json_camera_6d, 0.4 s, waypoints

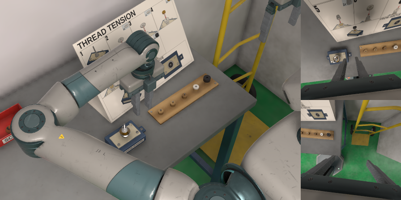R 414 -230 1271, -1 62 79, 81 -46 37, 128. L -25 23 1223, -1 62 78, 77 -49 40, 34. Base. Camera 1097, 1 -62 -79
{"right": {"position": [0.414, -0.230, 1.271], "rotation": [-0.586, -0.641, 0.496, 0.810, -0.458, 0.366], "gripper": 0.128}, "left": {"position": [-0.025, 0.023, 1.223], "rotation": [-0.639, -0.608, 0.471, 0.769, -0.495, 0.404], "gripper": 0.034}, "base": [0.000, 0.000, 0.000]}

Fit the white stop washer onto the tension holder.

{"right": {"position": [0.414, -0.229, 1.271], "rotation": [-0.586, -0.641, 0.495, 0.810, -0.458, 0.366], "gripper": 0.128}, "left": {"position": [0.098, -0.045, 1.310], "rotation": [-0.639, -0.610, 0.469, 0.769, -0.497, 0.401], "gripper": 0.034}, "base": [0.000, 0.000, 0.000]}
